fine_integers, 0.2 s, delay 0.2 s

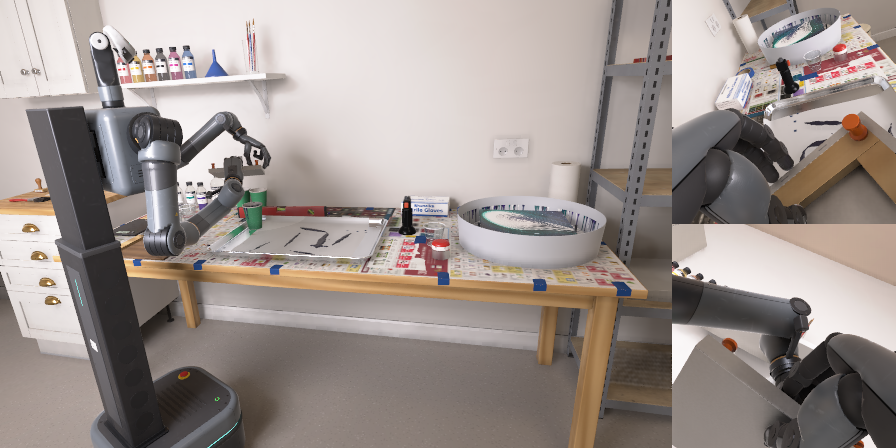R 462 19 312, 68 69 -26, 18 19 97, 9, tips 16 31 123, 24 56 124, 6 57 124, -14 58 120. L 581 22 304, -20 -18 -96, -70 71 1, 34, tips 17 -27 124, 26 -78 124, 6 -77 125, -14 -43 56. Base. Camera -519 -1362 603, 71 63 -31, 64 -76 -6
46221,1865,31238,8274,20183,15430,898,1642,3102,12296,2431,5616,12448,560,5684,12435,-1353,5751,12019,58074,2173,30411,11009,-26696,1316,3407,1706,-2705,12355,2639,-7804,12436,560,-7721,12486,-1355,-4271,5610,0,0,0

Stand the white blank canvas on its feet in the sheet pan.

46367,1491,31338,8688,20195,15747,0,2588,7984,9303,2231,2607,10645,560,3995,11532,-1258,5111,11751,56896,6761,35585,12104,-27112,963,6161,1706,-930,12302,2718,-8792,12451,560,-8586,12423,-1338,-4071,6540,1,0,0
